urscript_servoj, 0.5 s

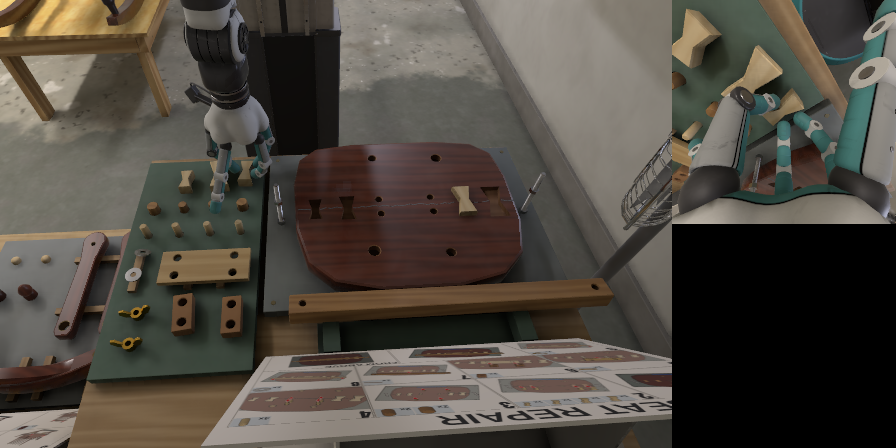R joints 10 48 131 1 0 -99, 386 -58 884, 0 0 -100, 5 100 0, 26, tips 0 -21 146, 111 -36 131, 12 17 146, -12 16 146, -113 -37 129. Torso joints 867. Base. Camera 958 70 1435, -61 4 -79, 6 100 1
servoj([0.1788, 0.8440, 2.2923, 0.0197, 0.0078, -1.7214])
rq_move(213)
set_thumb([0.000, -0.021, 0.146])
set_index([0.111, -0.036, 0.131])
set_middle([0.012, 0.017, 0.146])
set_ring([-0.012, 0.016, 0.146])
set_little([-0.113, -0.037, 0.129])
set_torso([0.867])
set_base([0.000, 0.000, 0.0000])

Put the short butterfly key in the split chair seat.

servoj([0.1797, 0.8561, 2.2864, 0.0189, -0.0001, -1.7214])
rq_move(226)
set_thumb([0.000, -0.017, 0.146])
set_index([0.113, -0.037, 0.129])
set_middle([0.009, 0.013, 0.146])
set_ring([-0.009, 0.013, 0.146])
set_base([0.000, 0.000, 0.0002])
